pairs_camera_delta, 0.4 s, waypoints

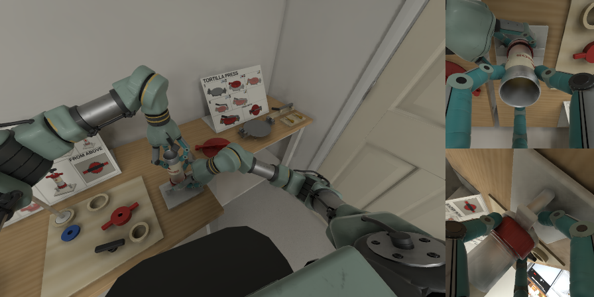R -156 124 625, -79 41 47, 25 90 -36, 61, tips 0 -35 145, 31 18 147, -37 26 148. L -169 33 532, 0 72 69, -43 63 -65, 45, tips 0 30 146, 26 -15 145, -27 -15 146. Base. Camera 576, 0 -72 -69

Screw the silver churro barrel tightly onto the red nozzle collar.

R: position x=+0 y=+1 z=-1 rotation rx=-0.7 ry=-0.1 rz=-0.3 grip=-14 thumb thumb_x=+0 thumb_y=+22 thumb_z=-8 index index_x=-1 index_y=+1 index_z=+0 middle middle_x=+12 middle_y=-11 middle_z=-2 | L: position x=+0 y=+3 z=+0 rotation rx=+0.3 ry=+0.2 rz=+0.2 grip=-15 thumb thumb_x=+0 thumb_y=-15 thumb_z=-6 index index_x=-17 index_y=+10 index_z=-8 middle middle_x=+17 middle_y=+12 middle_z=-8 | base forward=+0 left=-1 turn_left=+0.0
